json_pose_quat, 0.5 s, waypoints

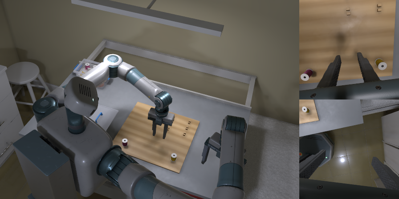R 334 -503 362, 0 0 -100, 0 -100 0, 128. L 503 -87 97, 0 0 -100, 34 -94 0, 46. Base. Camera -430 -724 1431, 57 44 -69, 64 -77 4
{"right": {"position": [0.334, -0.503, 0.362], "rotation": [0.000, -1.000, 0.000, 0.001], "gripper": 0.128}, "left": {"position": [0.503, -0.087, 0.097], "rotation": [0.002, -0.985, -0.175, -0.001], "gripper": 0.046}, "base": [0.000, 0.000, 0.000]}

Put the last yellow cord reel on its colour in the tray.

{"left": {"position": [0.480, -0.211, 0.089], "rotation": [-0.003, -0.985, -0.175, -0.002]}}
